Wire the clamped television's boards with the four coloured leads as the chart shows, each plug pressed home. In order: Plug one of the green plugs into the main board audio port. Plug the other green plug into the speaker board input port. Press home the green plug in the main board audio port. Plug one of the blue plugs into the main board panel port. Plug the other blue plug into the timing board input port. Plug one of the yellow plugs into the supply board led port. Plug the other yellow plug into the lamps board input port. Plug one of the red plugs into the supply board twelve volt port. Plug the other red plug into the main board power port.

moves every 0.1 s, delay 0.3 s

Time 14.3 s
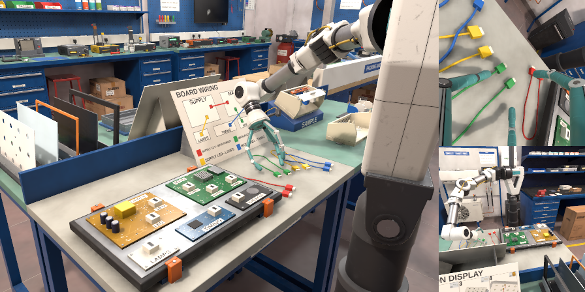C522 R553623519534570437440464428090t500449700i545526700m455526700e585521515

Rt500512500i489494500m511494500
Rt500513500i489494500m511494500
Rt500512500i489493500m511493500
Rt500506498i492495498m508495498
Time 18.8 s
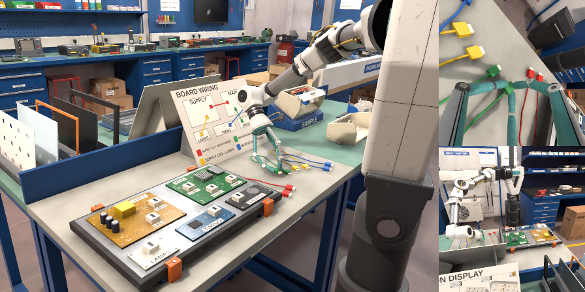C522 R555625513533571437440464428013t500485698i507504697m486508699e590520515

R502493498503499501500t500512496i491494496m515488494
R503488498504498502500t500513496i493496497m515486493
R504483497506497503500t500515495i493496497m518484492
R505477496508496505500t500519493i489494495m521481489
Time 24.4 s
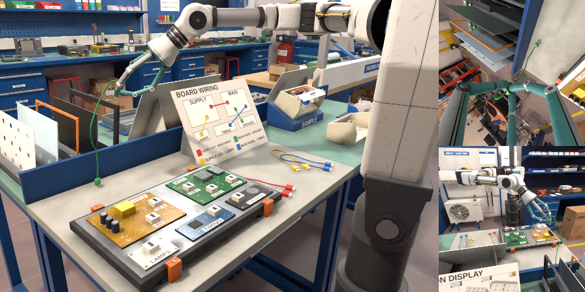C522 R435558484428569489548537420006t500486698i500500694m488508699e572502515

R568541479502479492500
R570539479503479492500t499523491i495497499m527472483e543505500
R568539479503479492500t499523491e540503499
R565540479504480493500t499522492i497498499m525473484
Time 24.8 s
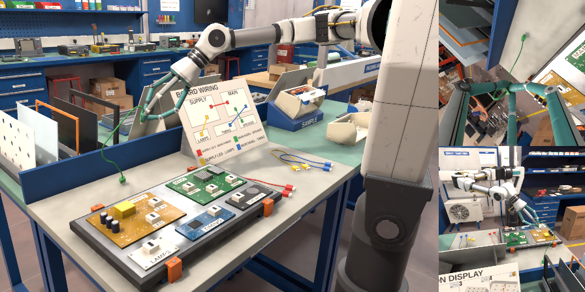C522 R458575478438574475567534434006t500486698i500500694m488508699e588510516

R560540481504481493500t499522492
R553538483503483494500t499522492
R547535485503485495500t499522492
R541533487503487496500t499522491
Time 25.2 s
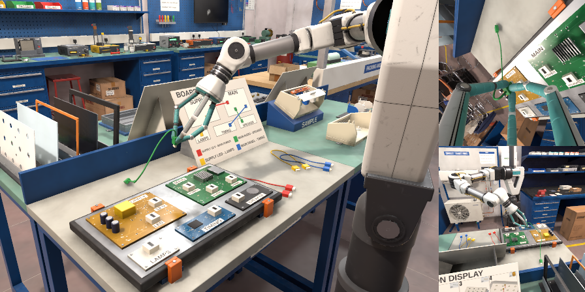C522 R478587472449579467581531451006t500486698i500500695m488507699e598510516

R534529488503489497500t499522492
R527525491502492497500t499522492
R521521493502494498500t499522492
R515518495501496498500t499522492m526474484
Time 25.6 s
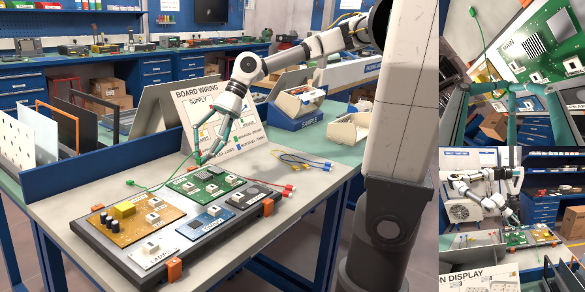C522 R494599467459583462590528466006t500486698i500500695m488507699e605512515

R509514496501497499500t499522492
R504510497t499522492i498498500
R501506498t499522492
R500503499t499522492
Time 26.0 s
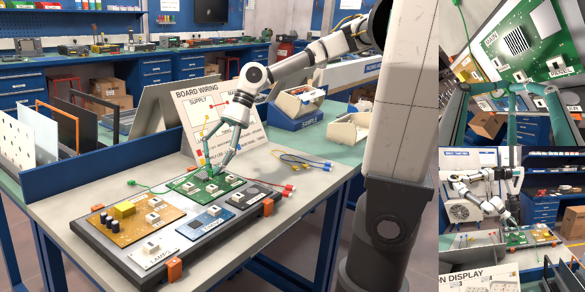C522 R501607466464585461592527473006t500486698i500500695m488508699e607513515

Rt499522492i497498499
Rt499522492
Rt499522492m525473484
Rt499522492
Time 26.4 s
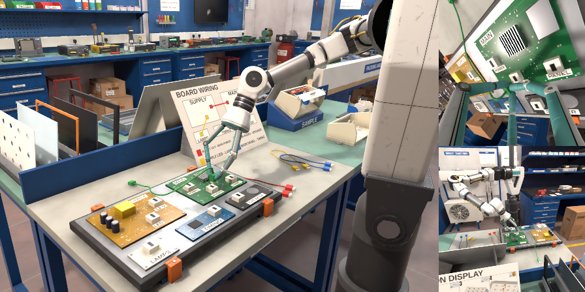C522 R501609465465585461593526474006t500486698i501500695m488508699e607514515

Rt499522492
R500501499499501500500t499522492
R499505501498502499500t499522492
R499506501t499522492
R500505500t499522492
R500503499t499522492
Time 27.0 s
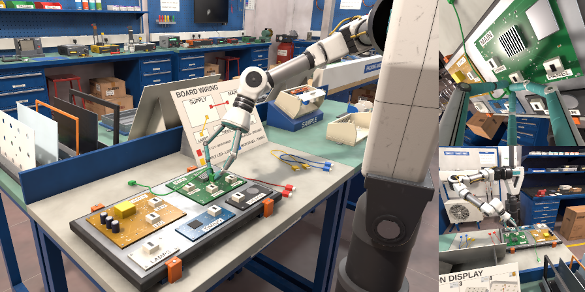C522 R501610466465585460593526473006t500486698i501500695m488508699e607514515

R501504499t499522492
R501504499t499522492
R500505498t499522492
Rt499522492
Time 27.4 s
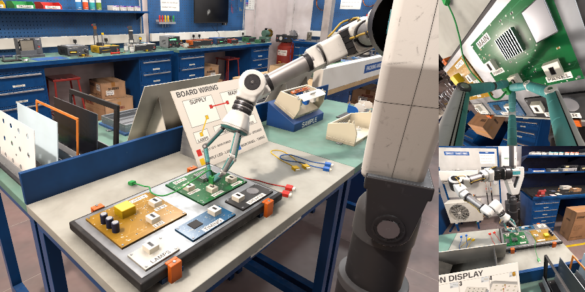C522 R501612466465584460593525472006t500486698i501500695m488508699e606515515

Rt499525490i493497497m529471481
R501502498500500500500t499528488i490495495m532470478
Rt499530487i487493494m536468476
Rt499528488m532469479
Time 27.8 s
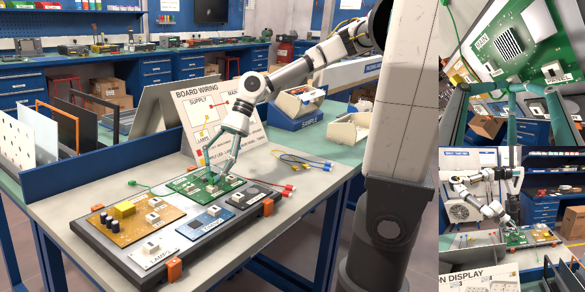C522 R501613466465584460593525472006t500486698i500500695m488508699e605516515

R500501498t499527489
R500502498t499527489
R500503498t499527489
R500504497501500499500t499527489
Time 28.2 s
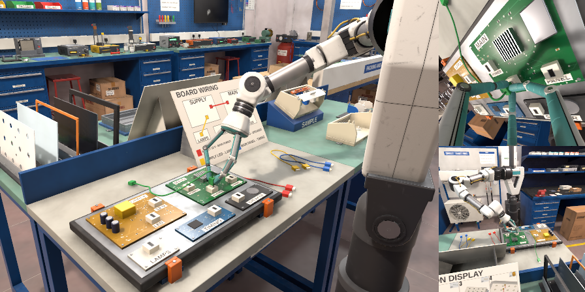C522 R501613466464584459592525471005t500487698i500500695m488508698e606516515

R500506497t499527489i488494495
R500507497502500499500t499527489
R500508497t499527489
R500508497502500498500t499527489i489494495m532468479
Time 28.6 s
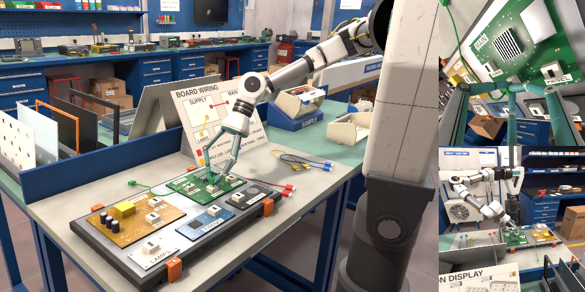C522 R501613466465584460592525471005t500487698i500500694m488507698e605516515

R499509497t499527489
R499510497t499527489i490495496
Rt498527489
R500506498501500499500t500528488i479487487m536479481
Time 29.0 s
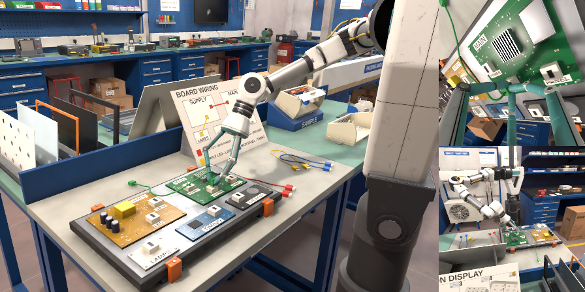C522 R501615466465585461593525472006t500486698i499500694m488507698e604516515

hold
hold
Ri486491492
Rt500523491i487491493
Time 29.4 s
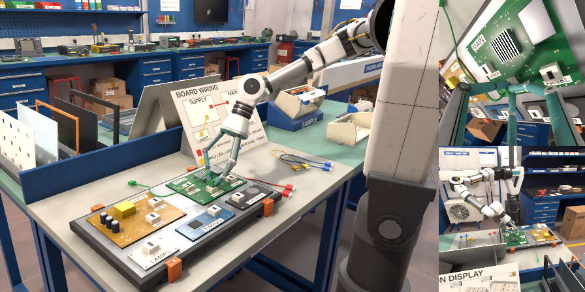C522 R501615467466586461593524472006t500488697i497499692m491509698e604516515

R499501494503499497500t500518494i493495497m525481487
R499498493507499493500t500504499i508503505m509490496
R497496492511499489500t500493503i522511509m495498501
R497495491513499487500t500490503i525513510m491500502
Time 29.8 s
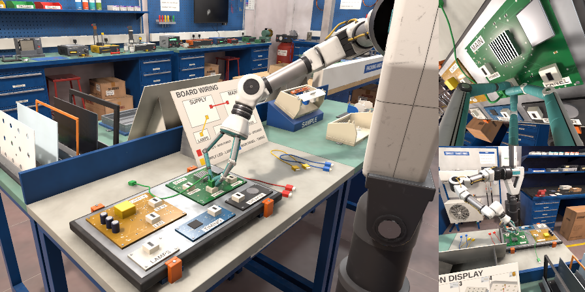C522 R501615467466586461593524472007t500491696i492497690m492509698e604516515

R496494492512499488500t500489504m490501502e468493503
R496493492510499491500t500488503i506503501m491501501
R496490493510499492500t500488503m497501500
R496487493511499490500t500489503m501500500
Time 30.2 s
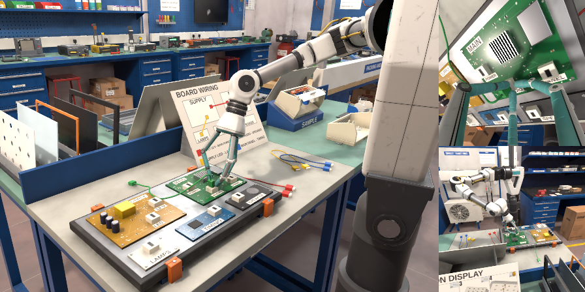C522 R501615467476593471595517474016t500488697i514508699m487509699e598515516

R497483495514499488500t500502500m502500500
R496479496516498487500t500505499
R494475497516495488500
R492471499515491489500
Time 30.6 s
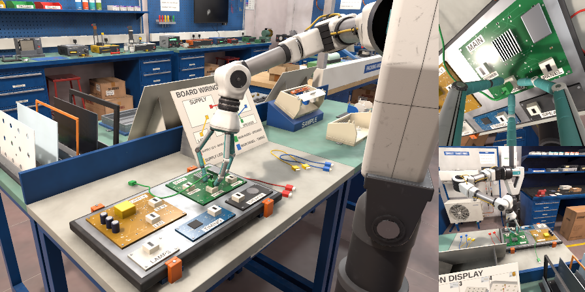C522 R501612466486597482597510477030t500475701i517509699m482510700e588513516

R488468500513486491500
R485466502510481493500
R481469503509479494500
R477474505508477495500
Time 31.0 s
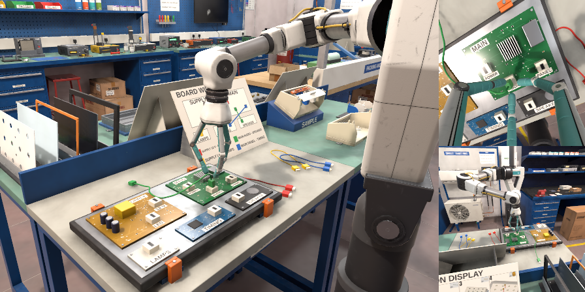C522 R499605467499600499599501484026t500480700i517509699m483510700e573510515

R472482506508477496500
R467489508508476497500e470489490
R465494509508477497500e469492488
R463497510508477498500e470493487
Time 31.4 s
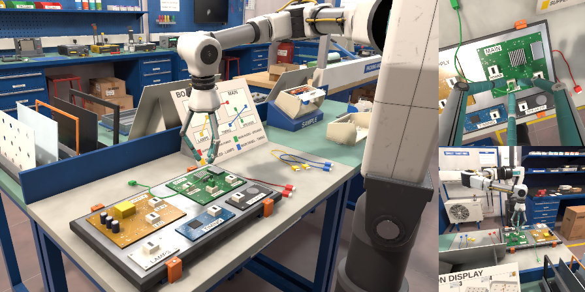C522 R493595469504599510600495507026t500480700i517509699m483510700e562505512

R462498510509477499500e471494488
R463499510509476499500
R463499510509476500500
R463499510509476501500
